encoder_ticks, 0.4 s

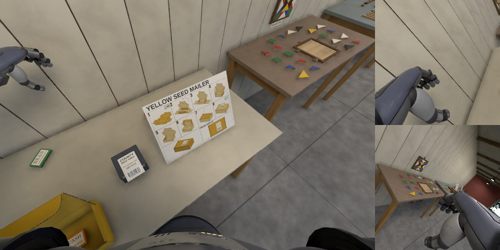R joints -24 50 62 116 57 -68 5, 401 -612 420, 40 -15 -91, 85 -31 42, 71, tips 15 4 125, 21 90 126, 4 90 126, -12 90 122, -28 91 108. L joints 6 58 21 114 60 -65 6, 535 441 421, 42 -4 -91, -90 8 -42, 63, tips 15 -8 125, 21 -86 125, 4 -86 126, -12 -86 121, -28 -88 109. Torso joints 825. Base. Head 0 55. Camera 122 0 746, 57 0 -82, 0 -100 0
1776,2616,2757,3365,2697,1270,2109,71,15,4,125,21,90,126,4,90,126,-12,90,122,-28,91,108,2119,2703,2290,3349,2729,1313,2118,63,15,-8,125,21,-86,125,4,-86,126,-12,-86,121,-28,-88,109,825,0,0,2048,2049,2673

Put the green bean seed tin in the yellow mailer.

1776,2615,2757,3367,2695,1269,2111,71,15,3,125,21,90,126,4,90,126,-12,90,121,-28,92,108,2118,2702,2291,3349,2729,1313,2118,63,15,-8,125,21,-86,125,4,-86,126,-12,-86,121,-28,-88,109,825,0,0,2199,2049,2673
